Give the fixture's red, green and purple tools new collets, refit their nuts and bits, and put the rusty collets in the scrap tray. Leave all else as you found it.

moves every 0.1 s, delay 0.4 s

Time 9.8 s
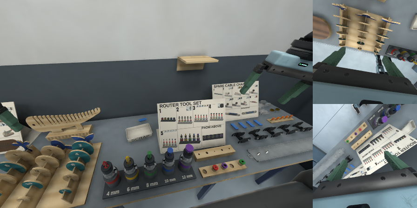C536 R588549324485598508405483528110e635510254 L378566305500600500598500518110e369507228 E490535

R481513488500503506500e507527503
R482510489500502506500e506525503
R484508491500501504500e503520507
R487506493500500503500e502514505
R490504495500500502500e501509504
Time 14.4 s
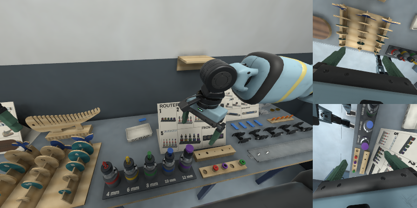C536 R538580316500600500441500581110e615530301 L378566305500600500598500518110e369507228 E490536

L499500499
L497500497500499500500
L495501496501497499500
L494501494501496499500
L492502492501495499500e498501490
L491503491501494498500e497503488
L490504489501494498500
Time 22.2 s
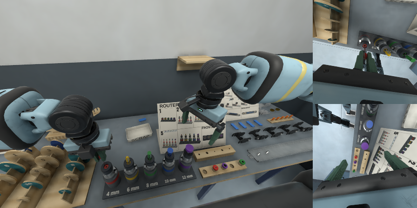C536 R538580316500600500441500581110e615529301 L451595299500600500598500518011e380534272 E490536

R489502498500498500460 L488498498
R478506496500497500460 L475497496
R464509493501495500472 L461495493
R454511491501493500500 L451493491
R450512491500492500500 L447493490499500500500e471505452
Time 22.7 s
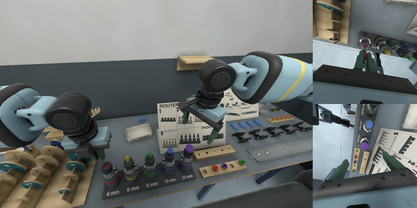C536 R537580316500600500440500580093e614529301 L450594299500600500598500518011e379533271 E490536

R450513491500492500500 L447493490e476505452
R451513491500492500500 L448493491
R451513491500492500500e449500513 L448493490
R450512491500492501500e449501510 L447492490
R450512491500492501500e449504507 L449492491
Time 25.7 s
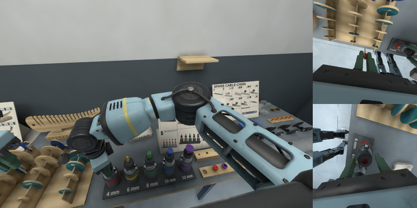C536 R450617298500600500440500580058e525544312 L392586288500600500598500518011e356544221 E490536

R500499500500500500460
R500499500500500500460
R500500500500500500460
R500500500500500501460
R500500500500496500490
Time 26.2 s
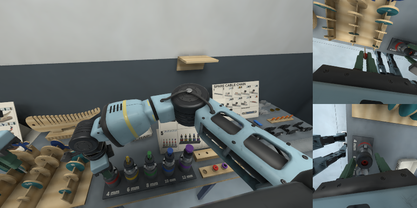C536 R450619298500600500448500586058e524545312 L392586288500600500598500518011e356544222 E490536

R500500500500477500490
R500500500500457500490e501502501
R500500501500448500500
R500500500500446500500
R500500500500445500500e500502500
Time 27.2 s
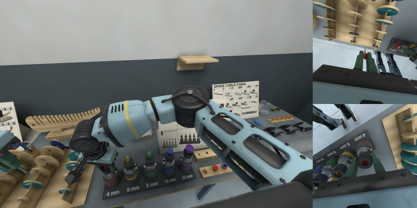C536 R450619298500600500400500497040e525547312 L392586288500600500598500518011e356544221 E490536

R500500501500447499500e500501500
R500500501500446499500
R500500500501446500500
R500500500501447500500e500500500
R500500501501447499500
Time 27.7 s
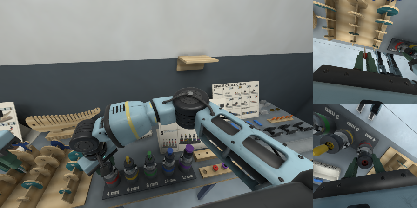C536 R450618298499600500451500413040e526548313 L392586288500600500598500518011e356544221 E490536

R500500501501446499500
R500500501501446500500e500500500
R500500501501446500500
R500500501501446500500
R500500501501447500500e500499500
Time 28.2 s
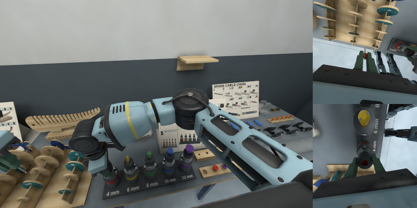C536 R450618298500600500549500413040e526549313 L392586288500600500598500518011e356544221 E490536

R500500500501447500500
R500500500501446500500
R500500500501446500500e500500500
R500501501500447500500
R500501500500446500500
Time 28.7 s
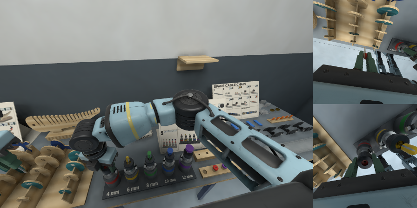C536 R450618298500600500600500497040e526550313 L392586288500600500598500518011e356544221 E490536

R500500500501446500500e500499500
R500500500500447500500
R500501500500450500500
R500501500501469500500e500498500
hold
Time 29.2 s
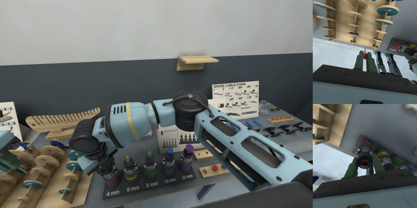C536 R450618298500600500553500585040e526551313 L392586288500600500598500518011e356544222 E490535

R500501500500498500500
hold
hold
R500501500500501500515
R500501500501501500514
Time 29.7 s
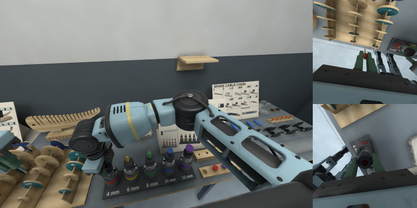C536 R450618298500600500498500600040e526550313 L392586288500600500598500518011e356544222 E490536

hold
R500499500500500500500
R500499500500504500500
R500500500500523500500
R500500500500543501500
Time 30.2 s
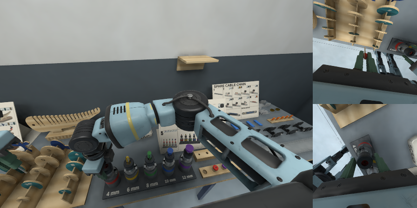C536 R450619298500600501498499600054e526550313 L392586288500600500598500518011e356544221 E490536

R500500500500552501500e500498500
R500500500500553500500
R500500500500554500500
R500500500500554501500e500499500
R500500500500553501500
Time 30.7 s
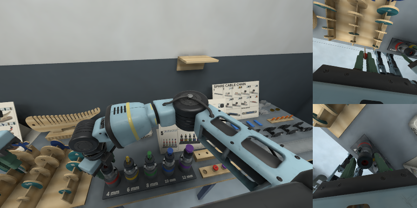C536 R450618298499600501541500591054e526551313 L392586288500600500598500518011e357544221 E490536

R500500500500553500500
R500500500500554500500e499498500
R500500500500554500500
R500500500500553501500e500497500
R500500500500553501500
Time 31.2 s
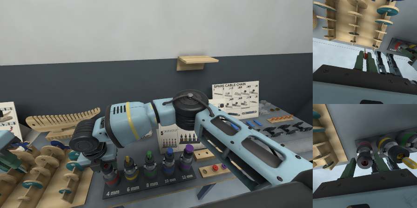C536 R450618298500600501599500512054e526550313 L392586288500600500598500518011e356544222 E490536

R500500500500554500500
R500500500500554500500e499498500
R500499500500553501500
R500500500500553501500e500497500
R500500500500554500500
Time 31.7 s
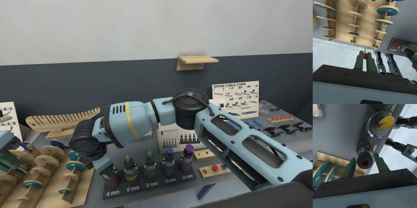C536 R450618298500600501561501421054e526549313 L392586288500600500598500518011e356544222 E490535

R500500500500554500500
R500501500499553501500e500498500
R500500500500553501500
R500499500500554500500
R500500500500554501500e500497500
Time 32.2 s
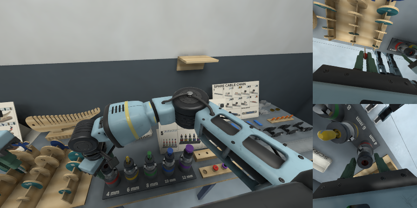C536 R450618298500600501464501407054e525548312 L392586288500600500598500518011e356544221 E490536

R500500500500553501500
R500500500500553500500
R500500500500554500500e499496499
R500500500500554501500
R500500500500553501500
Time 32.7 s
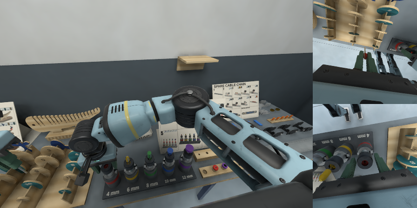C536 R450618298500600501401500483054e525547312 L392586288500600500598500518011e357544221 E490536

R500500500500549501500e499496499
R500500500500531500500
R500500500500511500500
hold
R500500500500500500460
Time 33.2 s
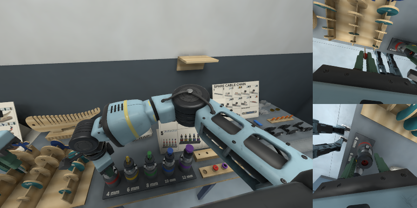C536 R450618298500600501434499575054e525546312 L392586288500600500598500518011e356544221 E490536

R500499500500499500460
R500499500500499500460
R500500500500500500460
R500500500500496500500
R500500500500477500500
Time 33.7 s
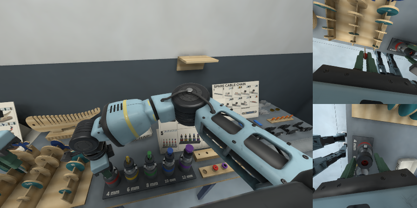C536 R450619298500600501449499586047e525545312 L392587288500600500598500518011e356544222 E490536

R500500500500457500500
R500500500500448500500e500502501
R500500500500447499500
R500500500500447499500
R500500500500446499500e500502500
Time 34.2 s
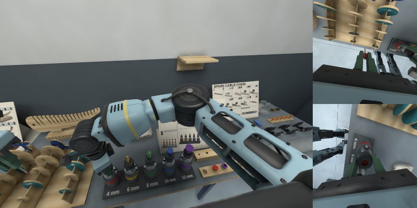C536 R450618298500600501429499570041e525545312 L392587288500600500598500518011e356544222 E490536

R500500500500446500500
R500500500500446499500
R500500500500447499500e499500499
R500500500501447499500
R501500500501446499500
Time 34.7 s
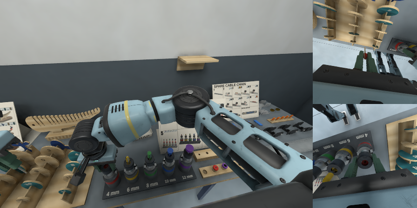C536 R450618298499600500403500476041e525547312 L392586288500600500598500518011e356544221 E490536

R501500500500446499500e500502500
R501500500500446499500
R501500500501447499500
R500500500501447499500e499500500
R500500501501446499500
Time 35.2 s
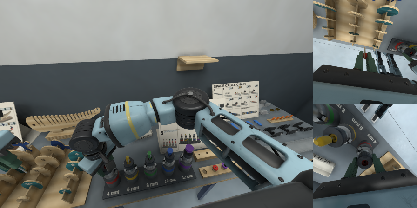C536 R450618298499600500470500405041e526548313 L392587288500600500598500518011e357544222 E490536

R500500501501446500500e500500500
R500500501501447500500
R500500501501447500500
R500500501500446500500e500499500
R500500501500446500500
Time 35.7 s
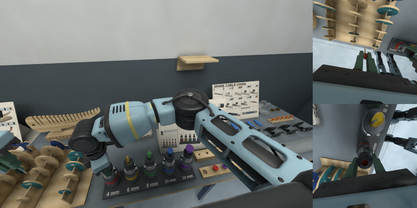C536 R450618298500600500566500425041e526549313 L392586288500600500598500518011e357544221 E490536

R500500500501446500500
R500500500501446500500e500500500
R500500500500446500500
R500500500500447500500
R500500500500447499500e500500500
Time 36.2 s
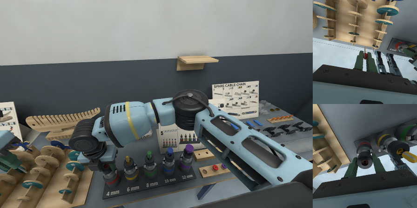C536 R450618298500600500598500518041e526550313 L392586288500600500598500518011e356544222 E490536

R500500500500446499500
R500500500500450499500
R500500500500469500500e499498500
hold
hold
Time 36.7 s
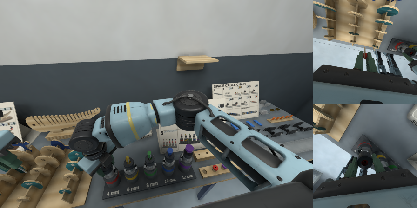C536 R450618298500600500535500594041e526550313 L392586288500600500598500518011e356544221 E490536

hold
R500500500500500500514
R500500500500500500513
hold
hold
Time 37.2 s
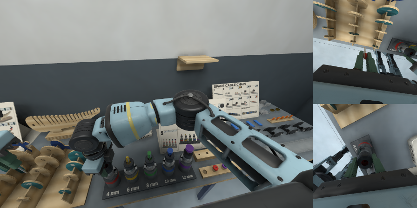C536 R450618298499600500498500600041e526550313 L392586288500600500598500518011e356544221 E490536

R500500500500512500500
R500500500500534500500
R500500500500549500500
R500500500500553500500e499498499
R500500500500553500500
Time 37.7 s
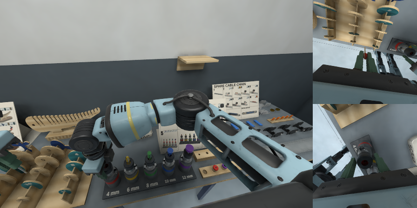C536 R450618298499600500501500600054e526550313 L392586288500600500598500518011e356544221 E490536

R500500500500553500500
R500501500500554500500e499498500
R500500501500554500500
R500500500500553500500
R500500500500553500500e500498500
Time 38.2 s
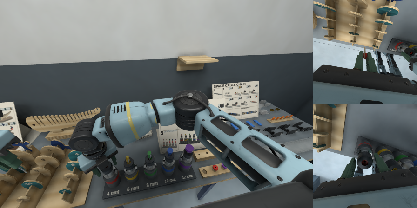C536 R450618298500600500581500559054e526550313 L392586288500600500598500518011e356544222 E490535

R500500500500554500500
R500499500501554501500
R500500500500553501500e500497500
R500500500500553500500
R500500500500554500500
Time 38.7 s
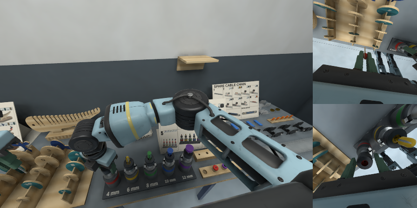C536 R450618298500600500592500462054e526549313 L392586288500600500598500518011e356544221 E490536

R500500500500554500500
R500500500500554501500e500497500
R500500500500553501500
R500500500500553500500
R500500500499554500500e499497499
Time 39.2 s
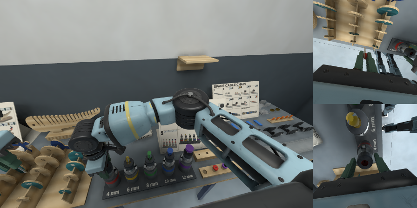C536 R450618298500600501514501401054e526549313 L392586288500600500598500518011e357544221 E490536

R500500500500554501500
R500500500500553501500
R500500500500553501500e500497500
R500499501500554500500
R500499500500554500500
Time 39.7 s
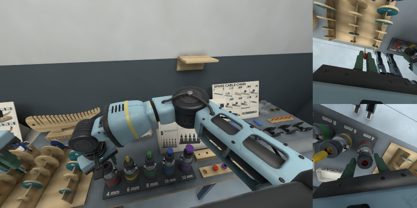C536 R450618298500600500423500437054e525548312 L392586288500600500598500518011e356544222 E490536

R500501499500553501500e499497500
R500500499500553501500
R500500500500554500500
R500499501500541500500e499496499
R500500500500519500500
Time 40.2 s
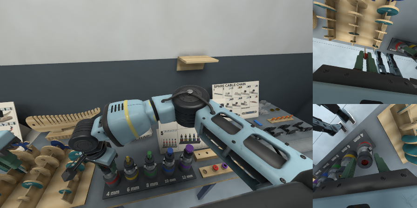C536 R450618298500600501406500534054e525546312 L392587288500600500598500518011e357544222 E490535

hold
hold
R500500500500500501460
R500500500500500501460
R500500500500500500460
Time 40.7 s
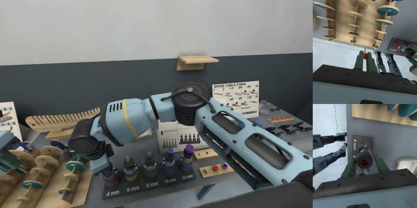C536 R450618298500600501448500586054e525544312 L392586288500600500598500518011e356544221 E490536

R500500500500500500490
R500500500500488500490
R500500500500466499490
R500500500500451499500e500502500
R500500500500447499500
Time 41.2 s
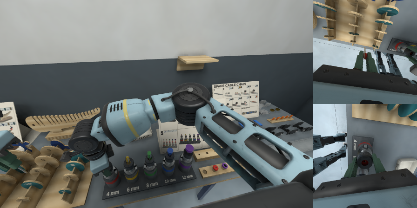C536 R450618298500600501448499586041e525544312 L392586288500600500598500518011e356544221 E490536

R500500500500446499500
R500500500500446499500e500502500
R500500500500447499500
R500500500500447499500
R500500500500446499500e500501500
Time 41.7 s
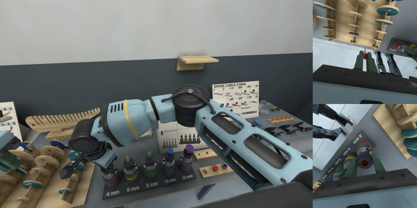C536 R450618298500600500404500527041e525546312 L392586288500600500598500518011e356544221 E490536

R500500500500446499500
R500500500501446499500
R500500500501446500500e500500499
R500500501501447499500
R500500501501447499500
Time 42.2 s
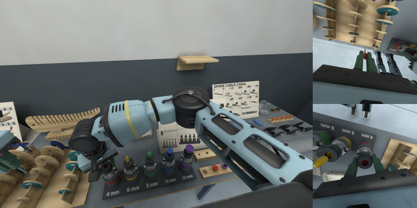C536 R450618298500600500427500432041e525547312 L392586288500600500598500518011e356544221 E490536

R500500501500446500500e500501501
R500500501501446500500
R500500500501446500500
R500500500501446500500e500500500
R500500501501447500500
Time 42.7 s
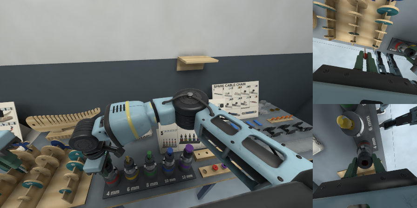C536 R450618299500600500521500402041e526549313 L392587288500600500598500518011e356544222 E490535

R500500500501447500500
R500500500501446500500e500500500
R500500500501446500500
R500500500500446500500
R500500500500446500500e500499500
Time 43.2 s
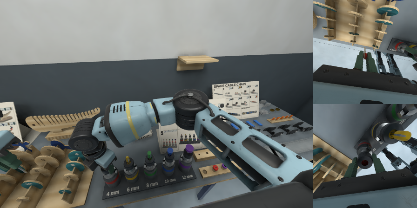C536 R450618298500600500594500467041e526549313 L392586288500600500598500518011e356544221 E490536

R500500500500447500500
R500500500500447500500
R500500500500446500500e500500500
R500500500500446500500
R500500500500459500500
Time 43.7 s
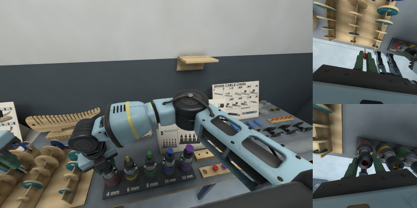C536 R450618298500600500576500564041e526550313 L392586288500600500598500518011e356544221 E490536

R500500500500481500500
R500501500500495500500
hold
hold
R500501500500500500514
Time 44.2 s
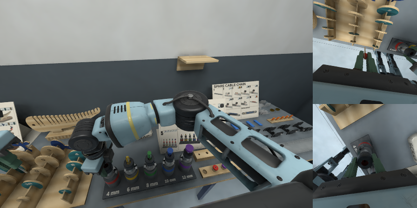C536 R450618298500600500500500600041e526551313 L392587288500600500598500518011e356544222 E490536

R500501500500500500513
R500500500
hold
R500499500500513500500
R500500500500534500500e499497500
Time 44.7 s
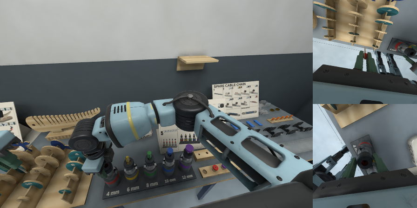C536 R450618298500600500498500600055e526551313 L392587288500600500598500518011e356544222 E490536

R500500500500549500500
R500500500500553500500
R500500500501553500500e500498500
R500500500500554500500
R500500500500554501500e500497500
